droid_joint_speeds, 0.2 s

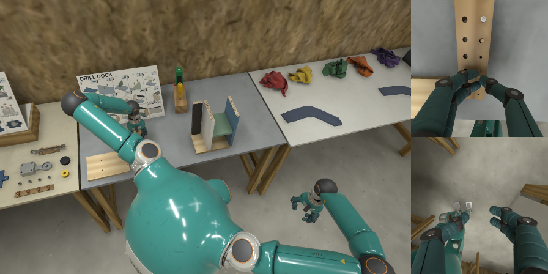R joints 120 87 -117 122 -74 68 -41, 369 -302 194, 0 1 -100, 0 -100 -1, 36, tips 0 -27 145, 12 26 147, -12 26 146. L joints 82 126 -118 121 -87 48 -26, 178 544 61, 0 -1 -100, 86 -51 0, 0, tips 0 8 146, 12 -10 147, -12 -4 146. Torso joints 486. Base. Camera -230 -227 1235, 46 36 -81, 69 -73 7

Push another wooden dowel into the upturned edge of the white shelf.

[0.00, 0.00, 0.00, 0.00, 0.00, 0.00, 0.00, 0.71, 0.000, 0.000, 0.000, 0.000, 0.000, 0.000, 0.000, 0.000, 0.000, 0.05, 0.20, 0.35, 0.16, 0.11, 0.39, 0.01, 1.00, 0.000, 0.000, 0.000, 0.000, 0.000, 0.000, 0.000, 0.000, 0.000, 0.000, 0.000, 0.000, 0.00]
